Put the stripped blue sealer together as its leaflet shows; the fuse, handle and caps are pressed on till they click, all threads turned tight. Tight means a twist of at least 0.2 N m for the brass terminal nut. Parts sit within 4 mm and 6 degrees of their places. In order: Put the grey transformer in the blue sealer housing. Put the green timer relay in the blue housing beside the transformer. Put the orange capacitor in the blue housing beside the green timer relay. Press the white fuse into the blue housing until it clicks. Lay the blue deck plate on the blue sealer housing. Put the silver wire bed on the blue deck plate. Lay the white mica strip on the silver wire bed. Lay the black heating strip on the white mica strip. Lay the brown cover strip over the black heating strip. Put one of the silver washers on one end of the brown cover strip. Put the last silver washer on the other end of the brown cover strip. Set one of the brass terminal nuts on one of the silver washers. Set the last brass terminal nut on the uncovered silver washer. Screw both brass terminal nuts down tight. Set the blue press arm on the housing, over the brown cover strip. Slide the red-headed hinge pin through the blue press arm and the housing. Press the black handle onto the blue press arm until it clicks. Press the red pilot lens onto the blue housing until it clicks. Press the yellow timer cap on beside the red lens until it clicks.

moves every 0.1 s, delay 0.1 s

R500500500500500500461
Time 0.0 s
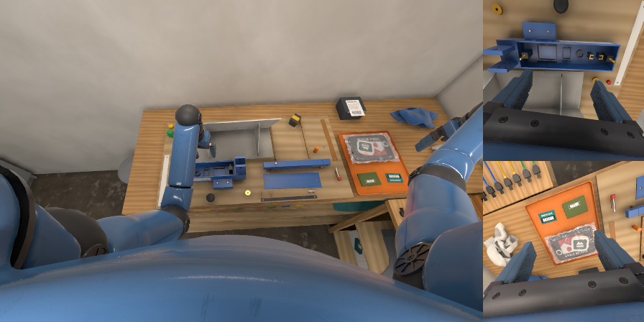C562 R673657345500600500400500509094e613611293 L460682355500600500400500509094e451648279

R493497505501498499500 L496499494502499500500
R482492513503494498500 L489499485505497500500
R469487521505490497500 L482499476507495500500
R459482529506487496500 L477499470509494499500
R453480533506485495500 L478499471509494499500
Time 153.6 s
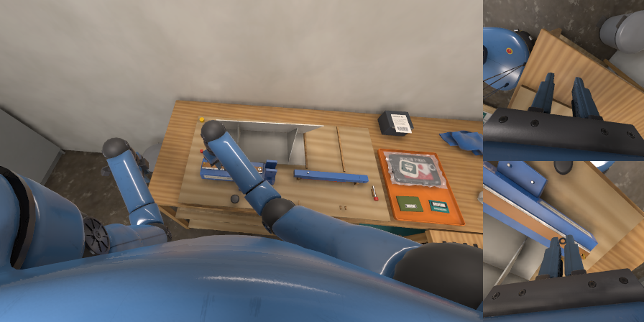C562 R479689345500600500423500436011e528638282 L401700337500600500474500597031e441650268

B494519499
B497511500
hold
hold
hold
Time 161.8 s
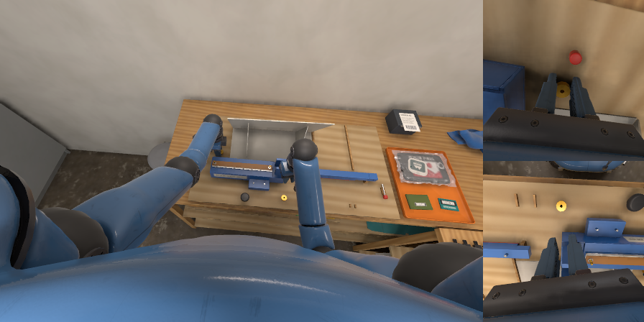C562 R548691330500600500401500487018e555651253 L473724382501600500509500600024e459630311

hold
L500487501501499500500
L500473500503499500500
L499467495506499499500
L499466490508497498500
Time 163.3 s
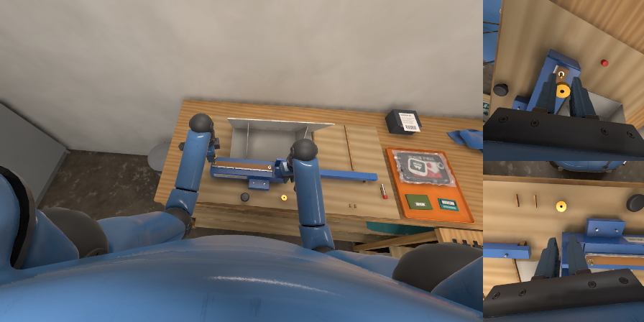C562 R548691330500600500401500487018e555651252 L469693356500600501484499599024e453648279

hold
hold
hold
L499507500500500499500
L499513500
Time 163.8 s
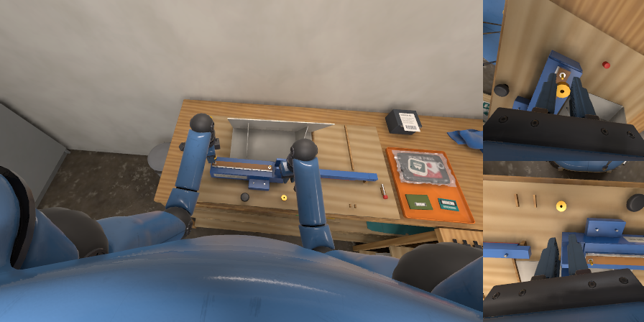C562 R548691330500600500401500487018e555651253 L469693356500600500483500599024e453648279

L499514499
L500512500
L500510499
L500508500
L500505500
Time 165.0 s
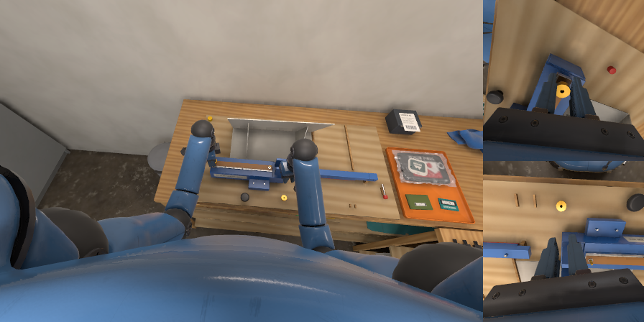C562 R548691330500600500401500487018e555651252 L468701356501600500483500599024e453648277

hold
hold
L500503500
L500507500500502500500
L500505501500509500500
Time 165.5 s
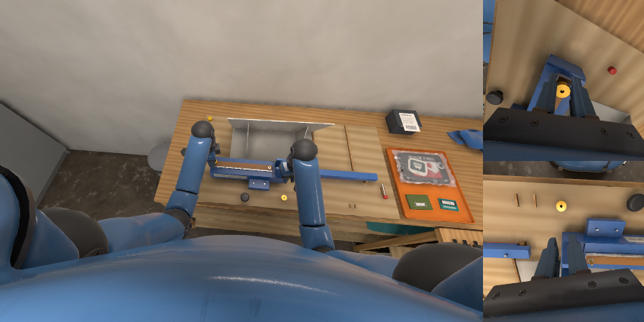C562 R548691330500600500401500487018e555651252 L468702356501600500484500599024e453648277

L500501501500518501500
L501501502500534501500
L502501503500548500500
L503501503500554500500
L503501503500556500500
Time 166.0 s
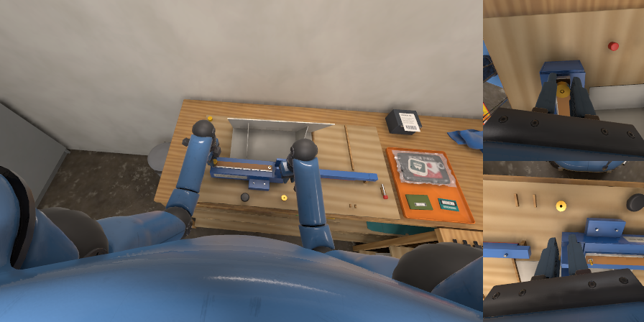C562 R548691330500600500401500487018e555651252 L469703357500600500542500591024e453648279

L504501502500556500500
L504501501500554500510
L504501500500541500508
L502501499500526500500
L501501499500513500500
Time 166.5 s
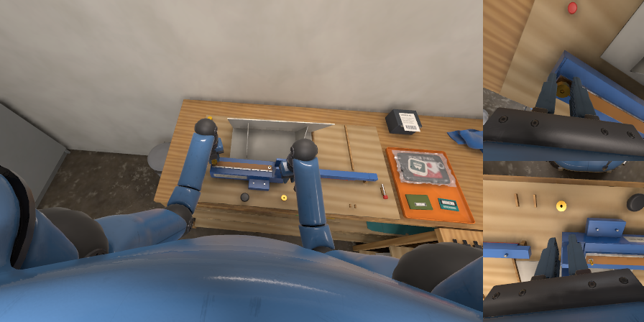C562 R548691330500600500401500487018e555651252 L470703359500600500597500523025e454647280

hold
hold
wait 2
R500500497500507500521
R500500493500514500500
R500502489500520500500
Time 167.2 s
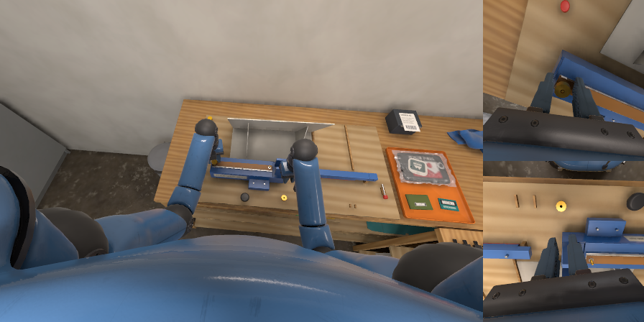C562 R548691329500600500400500491018e555651252 L470703359500600500599500517032e454647280

R499506486500525500500
R499517484500529500500
R500529484500529500500
R500537486500526500500
R500539488500522500500
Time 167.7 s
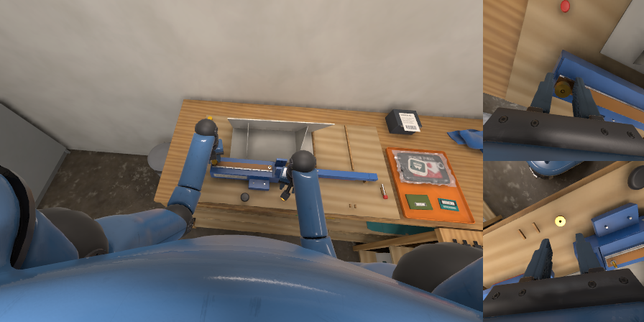C562 R548699322500600500407500538039e556651243 L470703359500600500599500517032e454647280

R500532492500514500500
R500522497500506500500
R500511499
hold
hold
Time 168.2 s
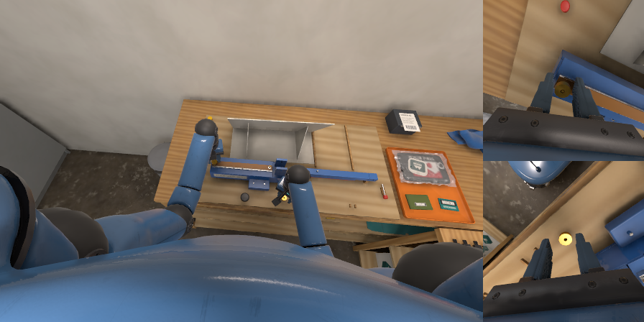C562 R548714318500600500418501558039e556651239 L470703359500600500599500517032e454647280

hold
hold
R499511500
R498522501
R499523501
R500518500
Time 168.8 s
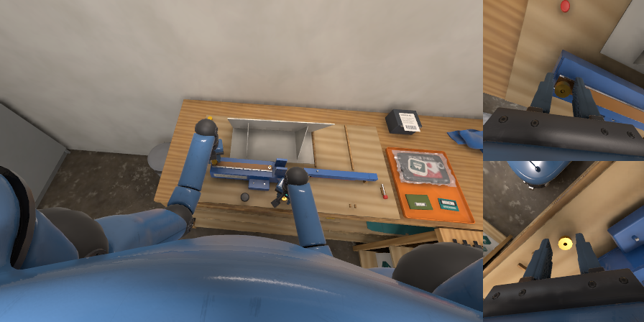C562 R548719319500600500418500558039e556651240 L470703359500600500599500517032e454647280

R500510500
hold
hold
R500500499500500501461
hold
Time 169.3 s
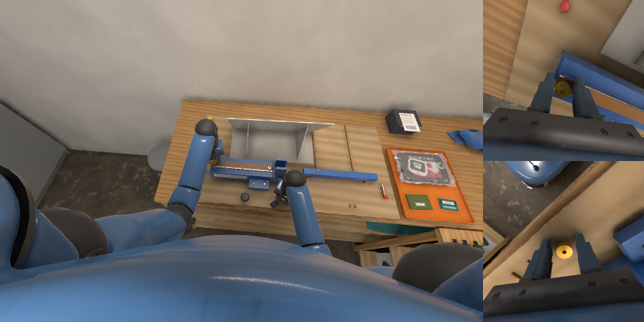C562 R548724319500600500418500558039e556651241 L470703359500600500599500517032e454647280

hold
hold
hold
hold
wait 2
R500488500
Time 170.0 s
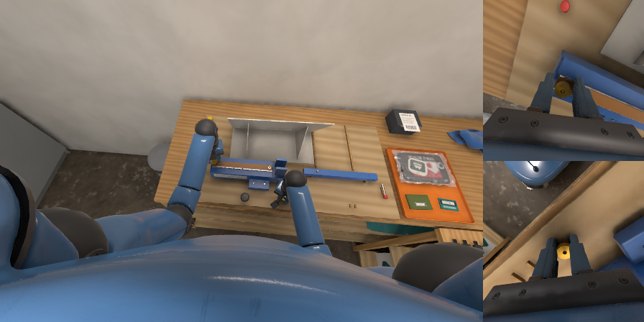C562 R548724319499600500418500558023e556651240 L470703359500600500599500517032e454647280

R499475501
R497464505500502500500
R494456511500503499500
R490453518500505499500
R486454524499506500500 L500500500
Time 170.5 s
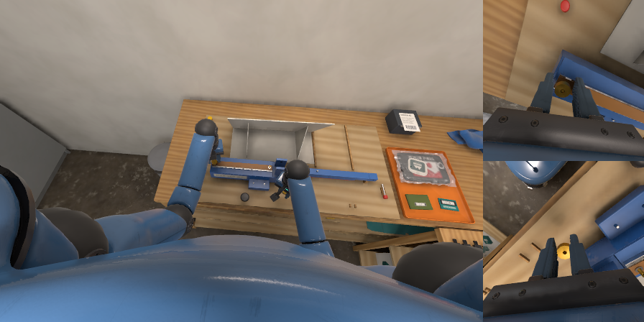C562 R546706322500600500420500560023e556651242 L470703359500600500599500517032e454647281

R484456528499507500500
R483461530500507500500
R481472535500508500500
R479486538500510500500
R481501533500509501500
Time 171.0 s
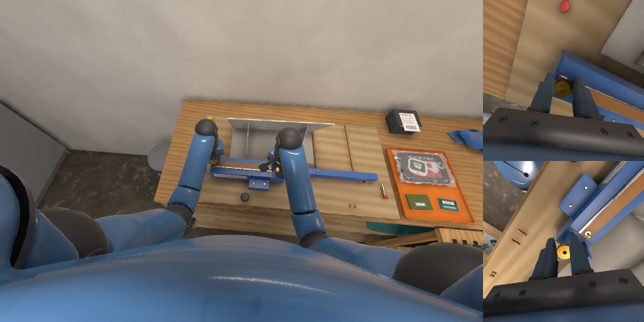C562 R536686339501600500430501571023e552650262 L470703359500600500599500517032e454647280

R486511525501506501500
R492516515501503500500
R497516506
R500510501
R500503499
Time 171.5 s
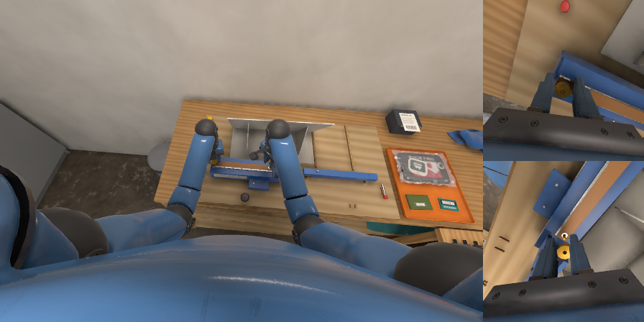C562 R531693349500600500436500577023e549646272 L470703359500600500599500517032e454647280

R500500499500501500500
hold
hold
R500506500
R500513500500500501500
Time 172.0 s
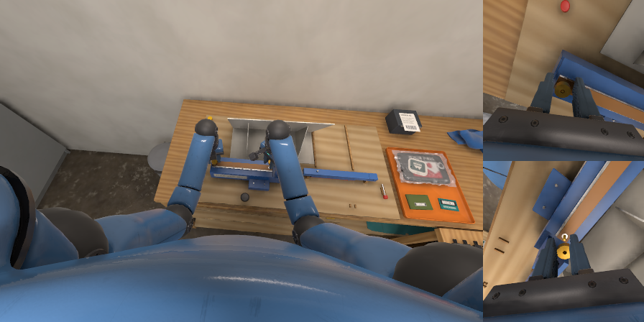C562 R531694349500600500437500577023e549647272 L470703359500600500599500517032e454647280

R500514499
R500513499
R500511500
R500509500
R500505500
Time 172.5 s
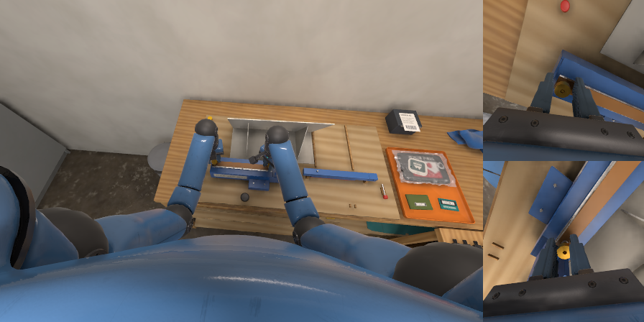C562 R531701349499600500437500577023e549647271 L470703359500600500599500517032e454647280

hold
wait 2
R500503499
R500506499500501500500
R499504501500508500500
R500501502500518499500
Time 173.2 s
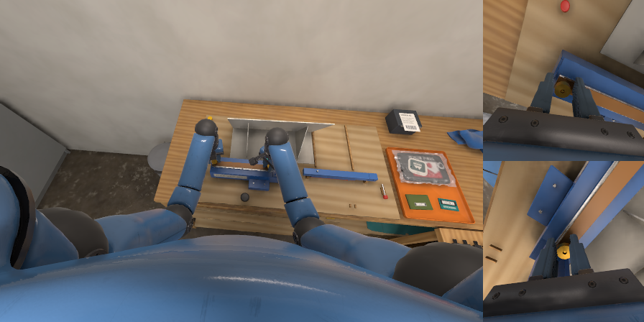C562 R531703349499600500437500578023e549647271 L470703359500600500599500517032e454647280

R499500503500533499500
R499500504500547499500
R500500504500553500500
R501500504500553500500
R502500504500553500500
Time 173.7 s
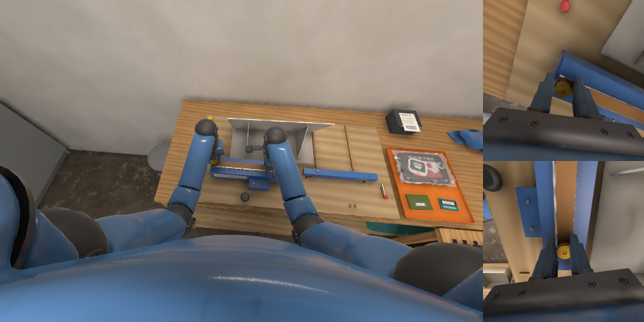C562 R530703350500600500501500600023e549646272 L470703359500600500599500517032e454647280

R502500503500551500510
R502500502500540500506
R502500501500525500500
R501500500500512500500
hold
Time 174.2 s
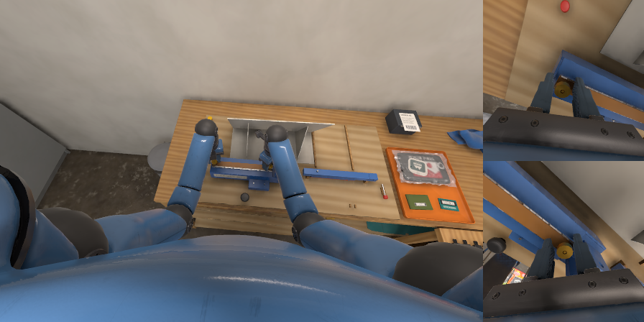C562 R531703352500600500572500569032e549646274 L470703359500600500599500517032e454647280

hold
hold
hold
hold
R499499500500492500500 L499500499500492500500
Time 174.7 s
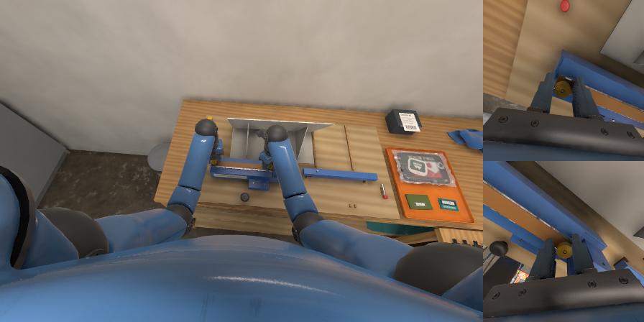C562 R531703352500600500574500567029e549646274 L470703359500600500599500517032e454647280

R498499500500482500500 L498499499500481500500
R497499499500467500500 L498499498500465500500
R498500497500454500500 L498499497500451500500
R499500495500448500500 L499500496500446500500
R499500494500447500500 L499500496500445500500
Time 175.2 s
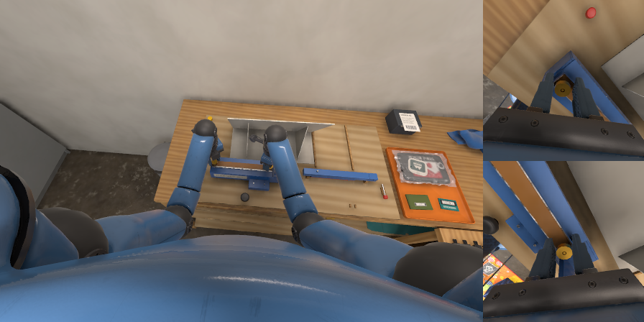C562 R530703352500600500535500594029e549646274 L470703358500600500578500562032e454647279

R500500495500447500500 L500500496500445500500
R501499496500450500500 L501500497500444500500
R501499497500462500500 L502500498500444500500
R501500497500477500491 L502500499500445500500
R500500499500496500500 L502499499500445500500
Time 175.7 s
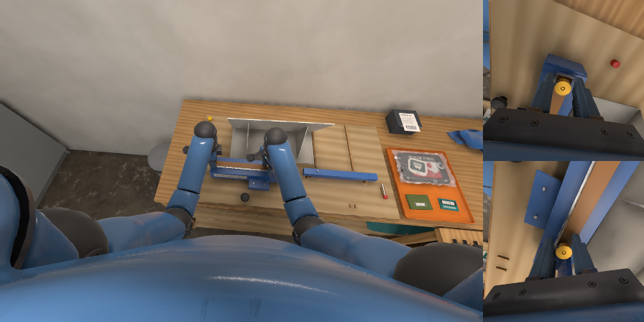C562 R530703349500600500447500585029e549647272 L470703356500600500484500599032e454648278

R500500501499514500500 L502499499500444500500
R499500503500532500500 L501500500500444500500
R498500505500546500500 L501500501500445500500
R499500506500552500500 L501500502500445500500
R500500506500553500494 L500500502500447500500
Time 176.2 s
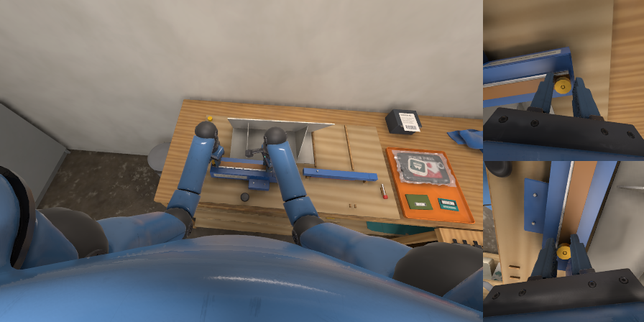C562 R530703350500600500481500598025e549646273 L471703356500600500406500535032e454648278

R501500506500553500500 L499500502500459500500
R502500505500550500500 L499500501500476500487
R502500504500539500500 L500500501500496500500
R501500502500523500510 L500500500500514500500
R500500501500504500505 L501500500500534500500
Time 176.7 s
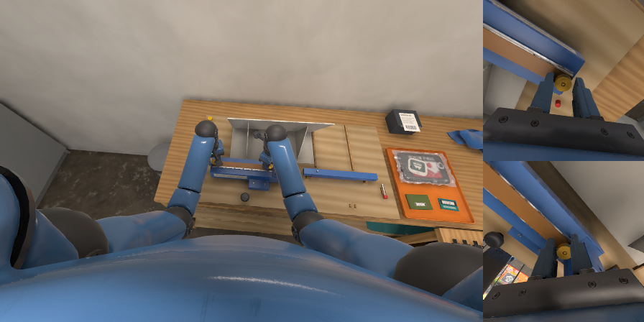C562 R531703353500600499567501574024e549646275 L471703357500600500403500476032e454648279

R499500499500486500500 L501500500500549500500
R498500498501467500500 L500500499500554500500
R498500496500453500500 L500500499500555500500
R498500495500448500500 L500500499500556500494
R499499495500448500500 L500500499500556500500
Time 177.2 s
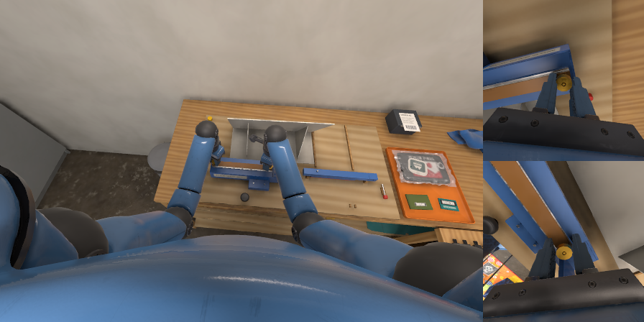C562 R530703352500600500535500594029e548646274 L471703357500600500419500559024e454648278

R500499494500447500500 L500500499500555500500
R501500495500449500500 L499500499500555500500
R501500496500461500500 L499500499500556500500
R501500498500477500490 L499500499500556500500
R500500500500497500500 L500500499500556500500
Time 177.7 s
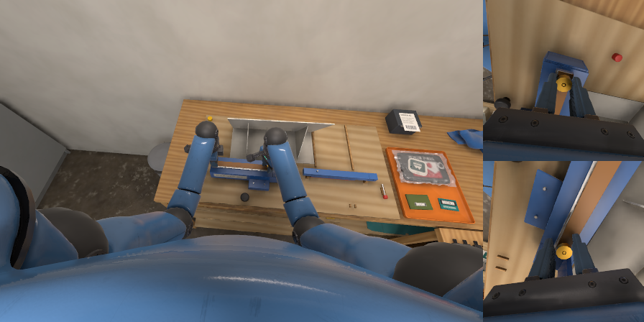C562 R530703349500600500447500585029e549647271 L471703356500600500512500599023e454648278

R499500501500514500500 L499500499500556500500
R499500503500532500500 L499500499500555500500
R498500505500546500500 L499500499500553500510
R499500506500553500500 L499500499500541500509
R499500506500554500494 L499500499500526500500
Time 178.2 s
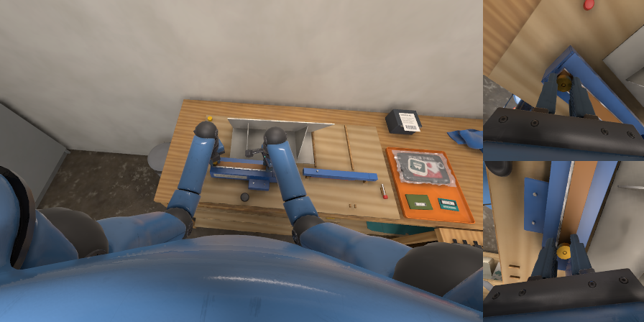C562 R530703350500600500481500598024e549646273 L471703356500600500592500540023e454648278

R501500506501553500500 L499500499500512500500
R501500505501550500500
R502500504500539500500
R501500502500523500510 L501499501500500500500
R500500500500504500506
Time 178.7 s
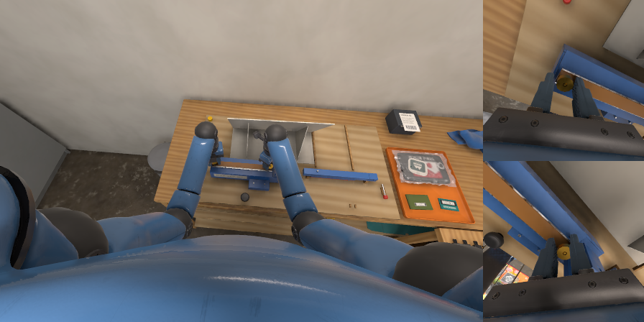C562 R531703353500600499567500574023e549646275 L471703356500600500599500517032e454648278

R499499499500486500500 L500500500
R498499497500467500500
R498500496500454500500
R498500495500448500500
R499500494500447500500
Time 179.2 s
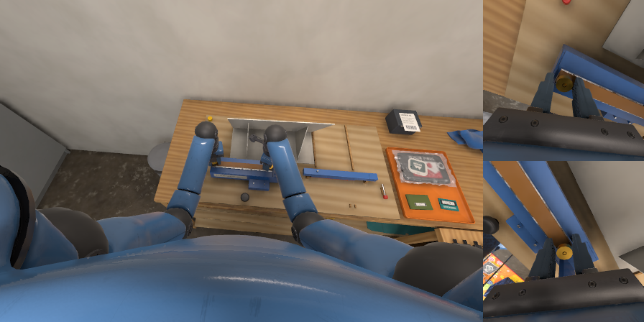C562 R530703352500600500535500594029e548646274 L471703356500600500599500517032e454648278

R501500494500447500500
R502500495500450500500
R502499497500462500500
R501500498500477500490
R500500499500496500500
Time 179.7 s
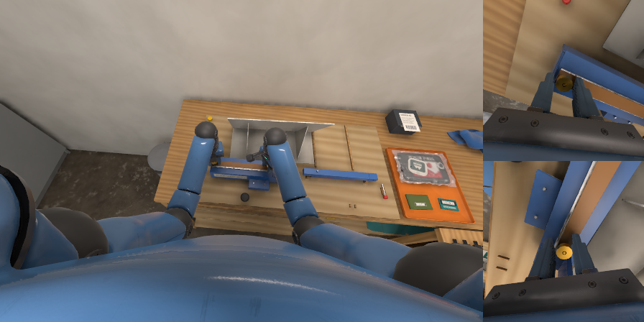C562 R530703349500600500447500585029e549647271 L471703356500600500599500517032e454648278

R499500501500514500500
R498500504500532500500
R498500505500546500500
R499500506500552500500
R500500506500553500500
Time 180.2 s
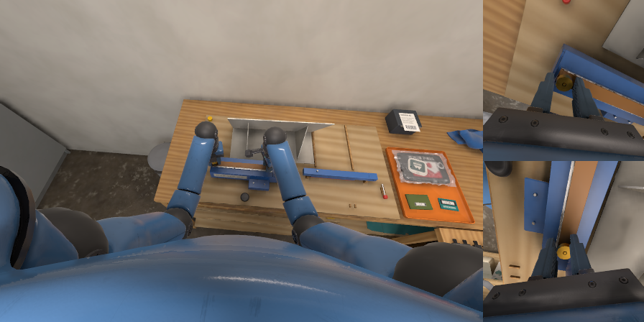C562 R530703350501600500481500598023e548646273 L471703356500600500599500517032e454648278

R501500506501553500500
R502500505501551500510
R502500504501539500506
R502500502501524500500
R501500501501512500500
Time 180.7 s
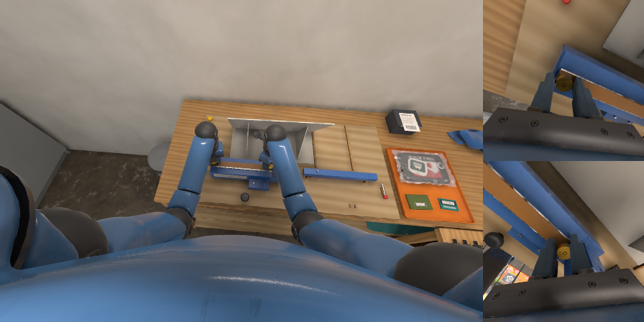C562 R530703353500600499567500574023e548646275 L471703356500600500599500517032e454648278

hold
hold
hold
hold
R499499499500492500500 L501499500500492500500
R499499498500481500500 L501499500500481500500
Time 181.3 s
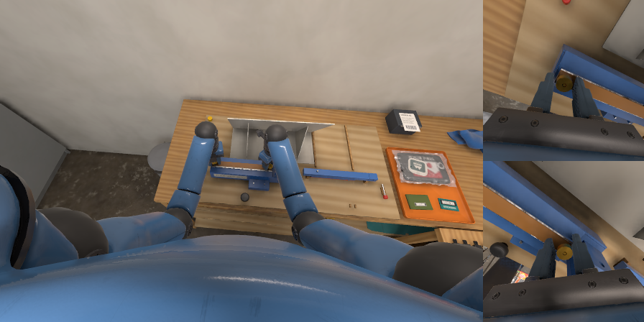C562 R531703353500600500574500567029e549646275 L471703356500600500599500517032e454648278

R498499497500467500500 L501500500500465500500
R498500496500454500500 L501500500500451500500
R499500495500448500500 L501500500500446500500
R499500494500447500500 L500499500500445500500
R500500494500447500500 L500499500500444500500
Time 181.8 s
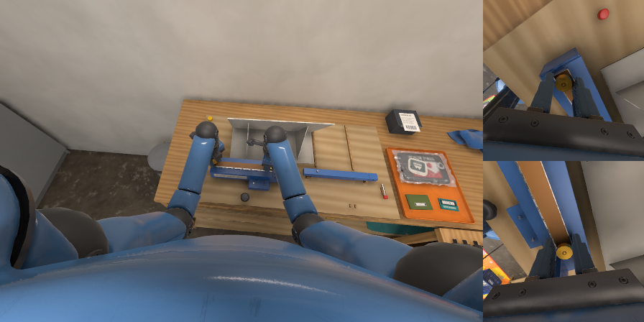C562 R530703351500600500515500599029e549646273 L471703356500600500564500577032e454648278

R501499495500450500500 L500500501500444500500
R502499497500462500500 L500500501500445500500
R502500498499477500490 L500500501500445500500
R500500499499496500500 L500500501500444500500
R499500501500514500500 L499500501500444500500
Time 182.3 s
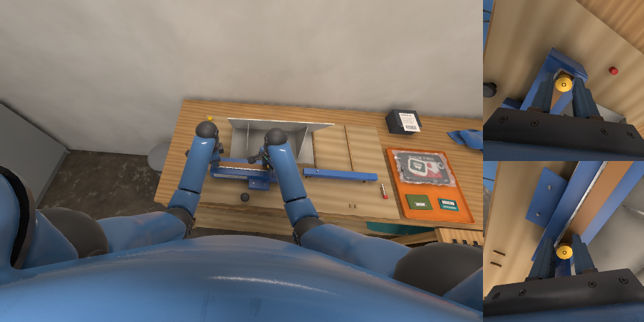C562 R530703349500600500441500581029e549647271 L471703356500600500464500593032e454648278

R499500503500532500500 L499500500500445500500
R499500505500546500500 L499500500500445500500
R499500505500552499500 L499500500500444500500
R500500505500553499494 L499499500500447500500
R501500505500553500500 L500499500500460500500
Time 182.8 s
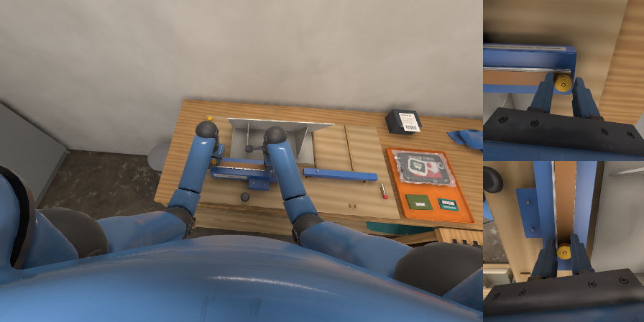C562 R530703351500600500501500600024e549646273 L471703357500600501401500514032e454648279

R502500505501551500500 L500500500500476499487
R502500503501539500500 L500500499500496499500
R502500502500523500510 L500500499500514500500
R500500500500503500505 L501500500500534500500
R499500499500486500500 L501500500500549500500
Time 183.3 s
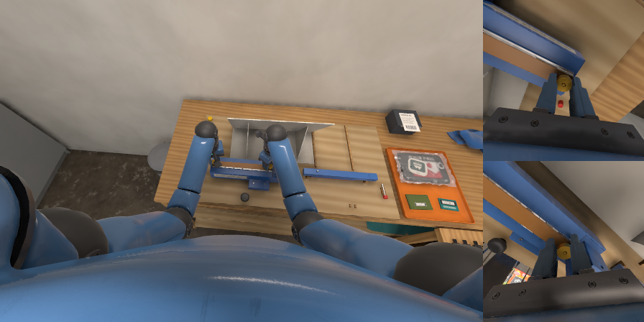C562 R531703353500600499572500570024e549646275 L471703357500600500401500484023e454648278

R498500497500468500500 L501500500500555500500
R498500496500454500500 L501500500500556501500
R499500495500448500500 L501500499500556500500
R500499495500447500500 L501500499500555500500
R501499495500447500500 L501500499500555500500
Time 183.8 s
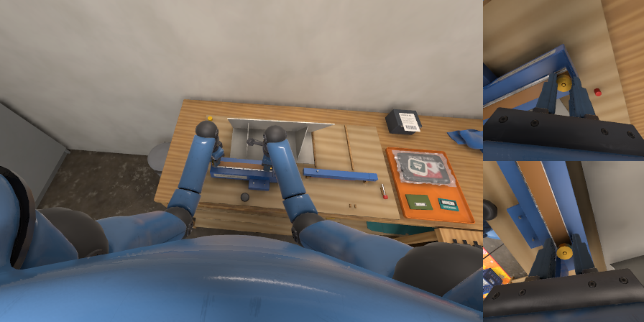C562 R530703351500600500516500599029e549646274 L471703357500600500433500575023e454648279

R501500495500449500500 L500500499500556500500
R501500496500461500500 L500500499500556500500
R501500498500477500490 L500500499500555500500
R500500499500497500500 L500500499500555500500
R500500501500514500500 L500500499500556500500
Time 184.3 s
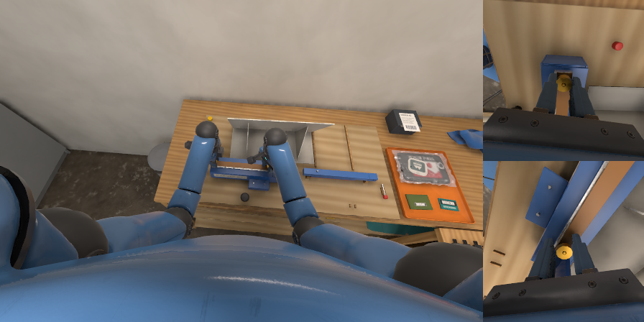C562 R530703349500600500441500581029e549647271 L471703356500600500532500595023e454648278

R499500503500532500500 L500500499500556500500
R499500504500546500500 L499500499500553500510
R499500505500552500500 L500500499500540500509
R500499505500553500500 L500500499500526500500
R501499505501553500500 L500500499500513500500
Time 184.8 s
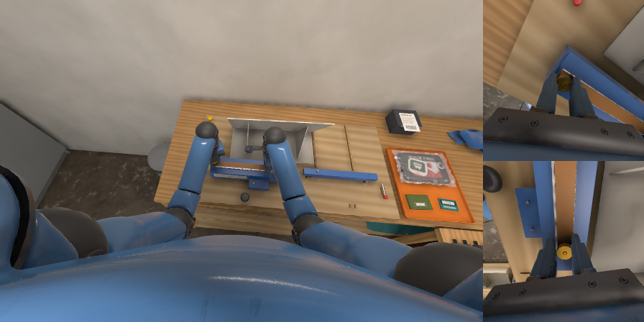C562 R530704350500600499501501600024e548646273 L471703356500600500596500528023e454648278

R502499505501550500500
R502499503500539500495
R502499502500523500510
R500499500500504500506
R499499499500486500500
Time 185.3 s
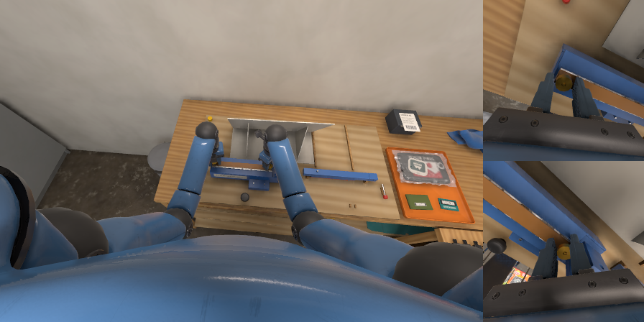C562 R531704353500600500572500570023e548646275 L471704356500600500599500517032e454648278

R498499497500467500500 L500499500
R498499495500453500500
R499500494500448500500
R500500495500448500500
R500500495500447500500
